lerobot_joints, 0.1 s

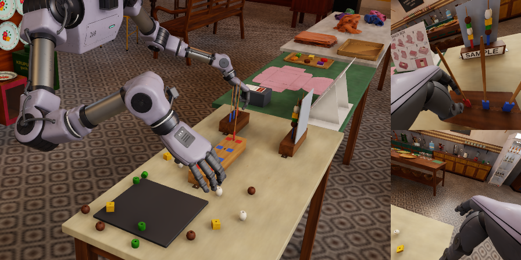R joints 18 40 108 47 -82 35, 550 -400 334, 4 37 -93, 97 -23 -6, 96, tips 15 -12 123, 26 105 124, 5 106 125, -16 106 122, -40 102 103. L joints -1 49 69 66 -42 2, 434 619 89, 3 -26 -97, -94 -34 6, 8, tips 15 -30 124, 22 -63 126, 5 -43 74, -11 -40 66, -27 -38 59. Torso joints 590. Base. Camera 795 -1260 857, -26 86 -43, 95 32 6
{"right_j1.pos": 18.1, "right_j2.pos": 40.3, "right_j3.pos": 108.2, "right_j4.pos": 46.5, "right_j5.pos": -82.2, "right_j6.pos": 35.2, "right_grip.pos": 100, "right_thumb_x.pos": 15.0, "right_thumb_y.pos": -12.1, "right_thumb_z.pos": 123.1, "right_index_x.pos": 25.9, "right_index_y.pos": 105.4, "right_index_z.pos": 124.4, "right_middle_x.pos": 5.0, "right_middle_y.pos": 106.3, "right_middle_z.pos": 125.3, "right_ring_x.pos": -16.1, "right_ring_y.pos": 106.2, "right_ring_z.pos": 121.7, "right_little_x.pos": -39.7, "right_little_y.pos": 102.0, "right_little_z.pos": 103.2, "left_j1.pos": -0.5, "left_j2.pos": 49.3, "left_j3.pos": 69.0, "left_j4.pos": 65.6, "left_j5.pos": -41.8, "left_j6.pos": 1.6, "left_grip.pos": 8, "left_thumb_x.pos": 14.6, "left_thumb_y.pos": -30.2, "left_thumb_z.pos": 124.3, "left_index_x.pos": 21.9, "left_index_y.pos": -63.3, "left_index_z.pos": 125.6, "left_middle_x.pos": 5.0, "left_middle_y.pos": -43.2, "left_middle_z.pos": 74.2, "left_ring_x.pos": -11.3, "left_ring_y.pos": -40.0, "left_ring_z.pos": 65.7, "left_little_x.pos": -27.0, "left_little_y.pos": -37.6, "left_little_z.pos": 59.1, "t1.pos": 589.9, "forward.pos": 0.0, "left.pos": 0.0, "turn_left.pos": 0.0}

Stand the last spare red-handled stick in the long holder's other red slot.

{"right_j1.pos": 18.2, "right_j2.pos": 40.2, "right_j3.pos": 108.2, "right_j4.pos": 46.5, "right_j5.pos": -82.3, "right_j6.pos": 35.1, "right_grip.pos": 100, "right_thumb_x.pos": 15.0, "right_thumb_y.pos": -12.0, "right_thumb_z.pos": 123.1, "right_index_x.pos": 25.9, "right_index_y.pos": 105.4, "right_index_z.pos": 124.4, "right_middle_x.pos": 5.0, "right_middle_y.pos": 106.3, "right_middle_z.pos": 125.3, "right_ring_x.pos": -16.1, "right_ring_y.pos": 106.2, "right_ring_z.pos": 121.8, "right_little_x.pos": -39.7, "right_little_y.pos": 102.0, "right_little_z.pos": 103.2, "left_j1.pos": -2.2, "left_j2.pos": 48.3, "left_j3.pos": 71.4, "left_j4.pos": 63.2, "left_j5.pos": -40.9, "left_j6.pos": 4.2, "left_grip.pos": 1, "left_thumb_x.pos": 14.6, "left_thumb_y.pos": -35.2, "left_thumb_z.pos": 124.3, "left_index_x.pos": 20.9, "left_index_y.pos": -58.3, "left_index_z.pos": 125.6, "left_middle_x.pos": 5.0, "left_middle_y.pos": -43.2, "left_middle_z.pos": 74.3, "left_ring_x.pos": -11.4, "left_ring_y.pos": -39.9, "left_ring_z.pos": 65.6, "left_little_x.pos": -27.1, "left_little_y.pos": -37.7, "left_little_z.pos": 59.1, "t1.pos": 589.9, "forward.pos": -0.1, "left.pos": -0.1, "turn_left.pos": 0.0}
